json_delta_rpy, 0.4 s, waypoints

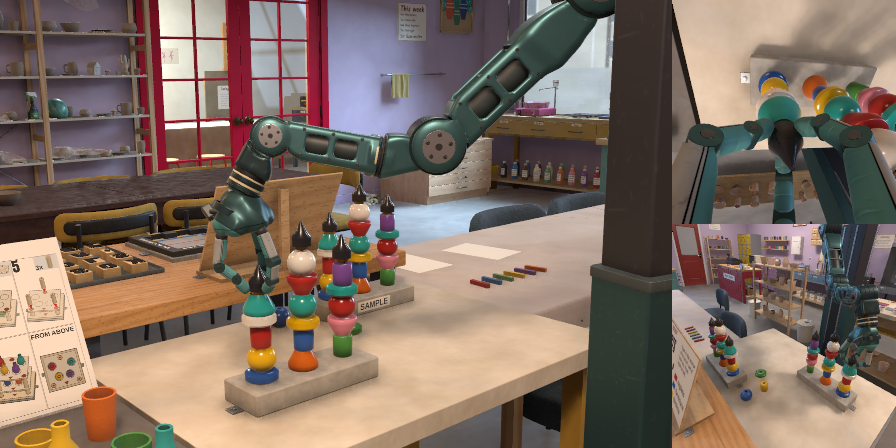R 303 485 209, -3 -17 -99, -19 -97 17, 26, tips 0 -20 150, 18 10 151, -21 12 152. Base. Camera -886 930 549, 88 -44 -19, -45 -89 -1

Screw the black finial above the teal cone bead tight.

{"arm": {"position": {"x": -1.7, "y": -1.0, "z": 1.3}, "rotation": {"roll": -0.3, "pitch": -0.3, "yaw": 4.9}, "grip": 0.19, "thumb": {"thumb_x": 0.0, "thumb_y": -1.1, "thumb_z": 0.1}, "index": {"index_x": 1.5, "index_y": 0.3, "index_z": 0.3}, "middle": {"middle_x": -1.0, "middle_y": 0.0, "middle_z": 0.1}}, "base": {"forward": -0.1, "left": 0.0, "turn_left": 0.0}}
